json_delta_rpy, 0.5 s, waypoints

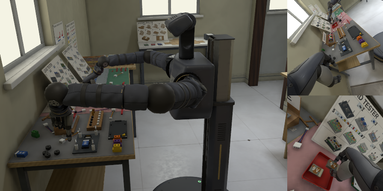R 598 -410 66, 0 -1 -100, 100 -2 0, 11, tips 15 29 124, 15 65 125, 7 45 63, -10 43 56, -22 42 51. L 539 376 184, 0 0 -100, -26 96 0, 19, tips 15 -24 124, 15 -71 125, 7 -43 74, -10 -40 66, -21 -39 60. Base. Camera 273 1281 659, -1 -94 -35, -100 3 -4

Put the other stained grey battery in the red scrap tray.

{"right": {"position": {"x": -0.6, "y": 2.0, "z": -18.6}, "rotation": {"roll": 0.0, "pitch": 0.0, "yaw": 0.5}, "grip": 0.00, "thumb": {"thumb_x": 1.0, "thumb_y": 12.7, "thumb_z": -3.6}, "index": {"index_x": 2.0, "index_y": -13.6, "index_z": -4.7}, "ring": {"ring_x": -0.1, "ring_y": 0.2, "ring_z": 0.0}, "little": {"little_x": 0.5, "little_y": -0.4, "little_z": 0.2}}, "left": {"position": {"x": -0.1, "y": 0.2, "z": -0.1}, "thumb": {"thumb_x": 0.2, "thumb_y": -0.3, "thumb_z": 0.1}, "index": {"index_x": -0.1, "index_y": 0.8, "index_z": -0.1}, "middle": {"middle_x": 0.0, "middle_y": -0.1, "middle_z": 0.2}, "ring": {"ring_x": -0.1, "ring_y": -0.5, "ring_z": -0.6}, "little": {"little_x": 0.3, "little_y": 0.1, "little_z": 0.0}}}
